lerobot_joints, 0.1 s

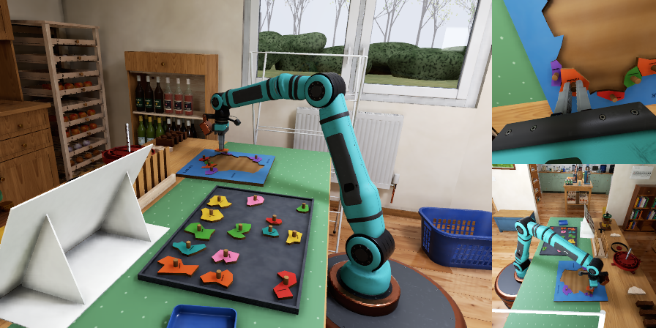R joints 32 21 85 0 74 -32, 733 -427 61, 0 0 -100, 0 100 0, 10. Camera 349 1089 527, 16 -93 -33, -98 -18 4
{"j1.pos": 32.5, "j2.pos": 20.9, "j3.pos": 85.4, "j4.pos": 0.2, "j5.pos": 73.5, "j6.pos": -32.5, "grip.pos": 9}

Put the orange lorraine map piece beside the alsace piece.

{"j1.pos": 32.4, "j2.pos": 21.2, "j3.pos": 86.5, "j4.pos": 0.2, "j5.pos": 72.2, "j6.pos": -32.5, "grip.pos": 0}
